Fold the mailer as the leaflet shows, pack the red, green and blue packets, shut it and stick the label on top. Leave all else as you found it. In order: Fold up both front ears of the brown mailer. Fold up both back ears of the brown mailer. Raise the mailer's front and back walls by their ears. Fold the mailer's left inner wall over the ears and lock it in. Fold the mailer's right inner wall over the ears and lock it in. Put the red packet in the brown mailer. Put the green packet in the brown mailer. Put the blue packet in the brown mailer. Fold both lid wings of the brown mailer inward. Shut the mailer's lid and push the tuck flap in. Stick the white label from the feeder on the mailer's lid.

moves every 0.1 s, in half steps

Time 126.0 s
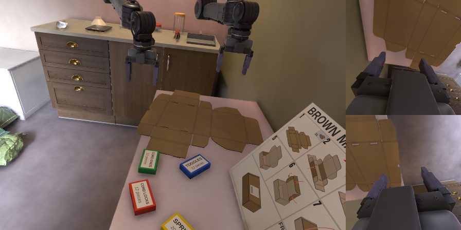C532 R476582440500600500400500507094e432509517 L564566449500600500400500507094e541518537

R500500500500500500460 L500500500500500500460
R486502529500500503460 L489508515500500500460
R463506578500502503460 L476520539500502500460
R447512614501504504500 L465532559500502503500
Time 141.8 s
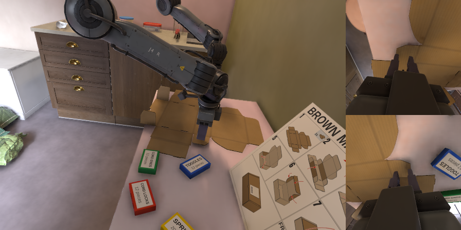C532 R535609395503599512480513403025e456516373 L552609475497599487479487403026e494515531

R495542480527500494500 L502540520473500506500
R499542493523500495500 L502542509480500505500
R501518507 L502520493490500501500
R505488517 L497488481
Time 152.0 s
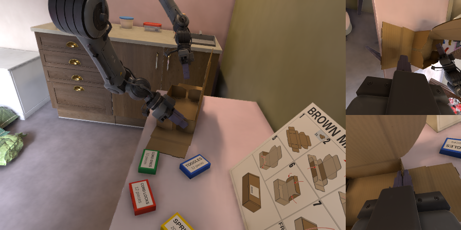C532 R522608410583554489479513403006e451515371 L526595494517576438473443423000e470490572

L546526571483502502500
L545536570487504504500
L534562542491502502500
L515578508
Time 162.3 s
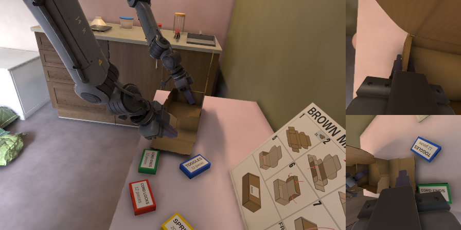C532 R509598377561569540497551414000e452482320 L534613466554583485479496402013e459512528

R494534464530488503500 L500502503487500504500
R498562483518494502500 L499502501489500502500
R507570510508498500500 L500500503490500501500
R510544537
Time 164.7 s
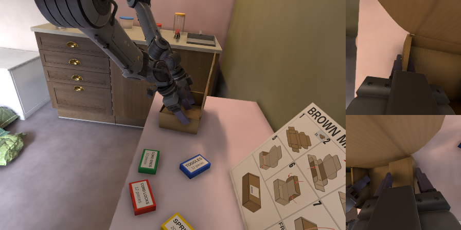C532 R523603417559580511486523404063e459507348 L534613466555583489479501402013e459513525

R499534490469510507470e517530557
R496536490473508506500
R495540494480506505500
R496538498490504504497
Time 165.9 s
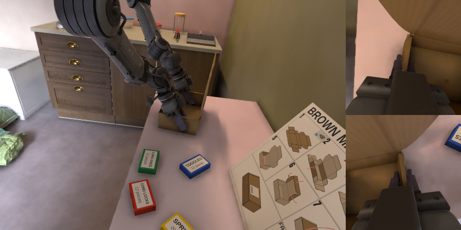C532 R522612412556583491479503402023e461512357 L533613465554583489479501402013e459513525

R500508494491500502490
R499508496493500501490
R499508496494500503492
R500508497494500503492
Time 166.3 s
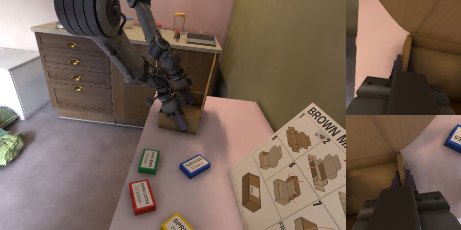C532 R522612411555583490479502402014e461512357 L534613466554583489479501402013e459513525

R500506497496500501493
R500506497496500501493
R500506500496500501494
R500506500497498500494
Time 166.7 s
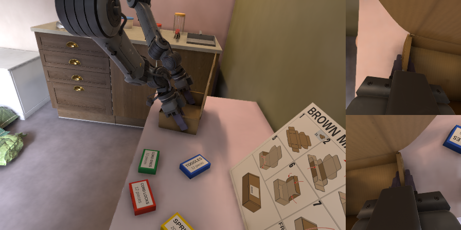C532 R522612411555583489479501402012e461512358 L534613466554583489479501402013e459513525

R500506500497498500494
hold
R500510500499500501507 L500496500496500498507
R500518500
R500526500
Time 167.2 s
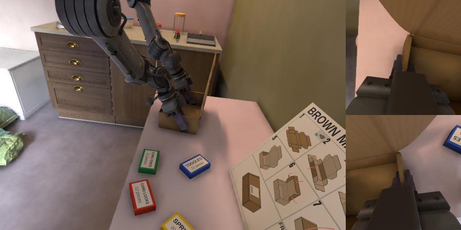C532 R522612411555583489479501402012e461512358 L534613466554583489479501402013e459513526

R500532500
R500534500
R500530500497498500507 L499498499
R500524497
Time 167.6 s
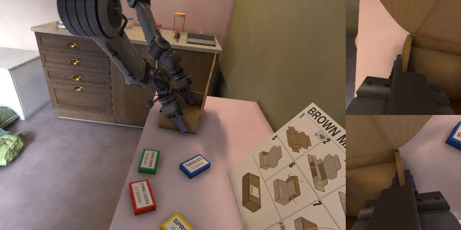C532 R522615411554584489479501402014e461513360 L534613466554583489479500402014e459513526

hold
R501520499497500494510 L499498499499500499510
R501518499497500494506 L499498499499500499506
hold
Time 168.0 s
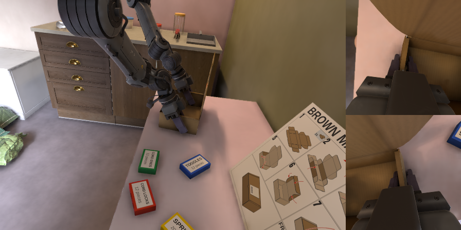C532 R522615412552584489479501402024e461513360 L534613465555583488479500402024e459513526

L498500504
hold
hold
hold
hold
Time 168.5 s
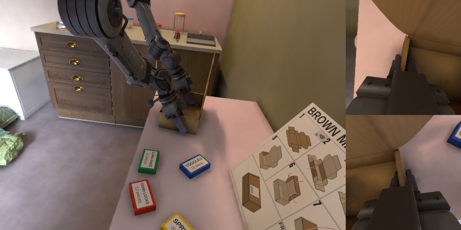C532 R522615412552585489479501402020e461513360 L534613466555583488479500402020e459513526

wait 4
L500500503
hold
hold
R494476497497500497514e504494483 L490462504501500504514
R487434498500500500500e499484460 L483424505502500509500
R484410501501500501500e496478455 L479412506502504509500
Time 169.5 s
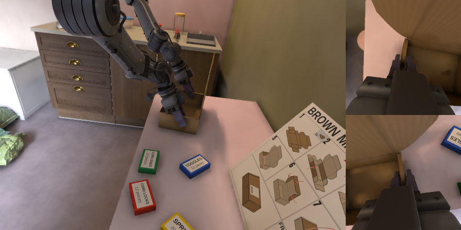C532 R520606412551585489479500402020e461511355 L531602467551585489479500402021e455511530

R480410496501502504500e495478459 L483416508502508509516
R463434483504514513500 L488432516501524510500
R442462461506530519540 L493446522500544511500
R439486434508540520540 L494454529500554511500
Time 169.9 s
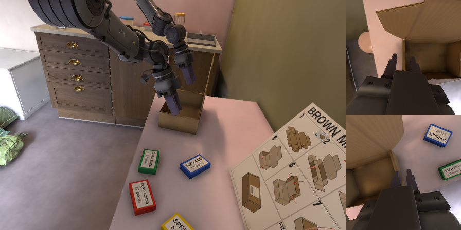C532 R510593406539591486464501407020e456506346 L529588470541589478457498410036e454505544

R446500409509544519540 L493456528500558511500
R458506392511544515540 L495460524500558511500
R468508385509542510538e429440449 L497460527500558511500
R474508383510542507500e435442459 L502462528500558511500
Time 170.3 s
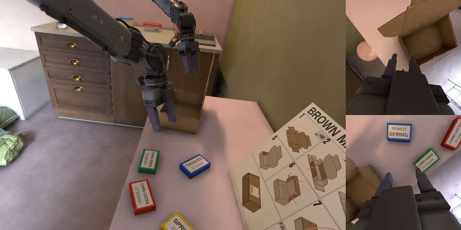C532 R501595382524595482436502423073e441495336 L528578476521591465423493437036e463498561

R474506380511544509500e438446470 L509464527500560508500
R471506380509544510500e446454479 L517468522498560507500
R473508379509542510500e461464487 L527470521497560503500
R474510380511542509500e474472489 L543474517496560498500
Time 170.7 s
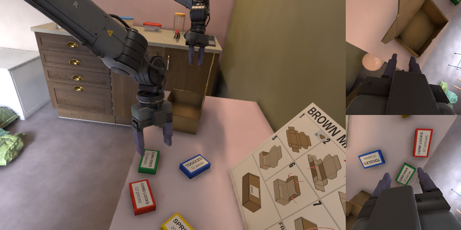C532 R495596356512598484414502448075e429485331 L533571481502591458403491477036e481497567

R474516383508540509500e486480491 L555480512493560495500
R479540397507528507500 L563484507490558493500
R484562417504516504500 L566484504491556490500e596484496
R489546453501508501500 L544490503495536494500e571482500
